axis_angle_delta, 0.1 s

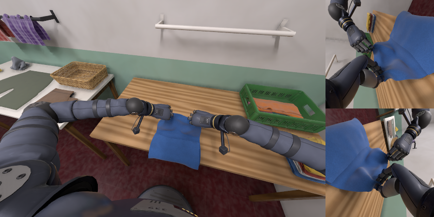R 503 -75 127, 61 3 -79, -2 100 2, 3, tips 16 41 122, 21 58 124, 4 59 124, -12 55 122, -28 57 109. L 502 96 127, 61 -3 -79, 2 100 -2, 2, tips 16 -40 123, 20 -57 126, 4 -57 125, -12 -52 122, -28 -54 110. Base. Head 14 48. Camera 127 19 616, 65 16 -74, 24 -97 0

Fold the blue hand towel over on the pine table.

right position: -2.4 0.0 0.4; rotation: 0.05 -1.00 0.00 5.1; gripper: 0.0; thumb: 0.1 0.7 -0.2; index: -0.1 -0.5 -0.2; middle: 0.0 -0.2 -0.1; ring: 0.0 0.0 0.0; little: 0.0 0.0 0.0
left position: -2.4 0.0 0.4; rotation: 0.05 -1.00 0.00 5.1; gripper: 0.0; thumb: 0.1 -1.3 -0.5; index: 0.0 0.9 -0.3; middle: 0.0 0.5 -0.1; ring: 0.0 0.1 0.0; little: 0.0 0.0 0.0
base: 0.0 0.0 0.0
head: -0.1 0.0
